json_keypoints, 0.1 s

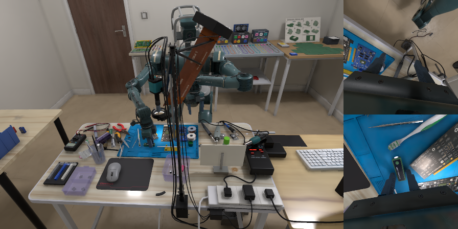R 596 -117 21, -1 6 -100, -99 -17 0, 30. L 297 99 74, 18 11 -98, -55 83 0, 77. Base. Camera 1395 255 771, -81 -24 -54, -25 97 -6
{"right": {"points": [597.2, -124.3, 141.2, 620.5, -112.3, 21.5, 570.9, -120.8, 21.5]}, "left": {"points": [276.4, 85.4, 191.3, 270.5, 139.5, 73.7, 324.5, 58.4, 74.1]}, "base": [0.0, 0.0, 0.000]}

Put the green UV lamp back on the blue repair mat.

{"right": {"points": [597.2, -124.5, 141.4, 621.8, -112.0, 21.7, 569.7, -120.9, 21.7]}, "left": {"points": [276.6, 85.5, 191.4, 270.6, 139.5, 73.9, 324.6, 58.4, 74.3]}, "base": [-0.1, 0.1, 0.000]}
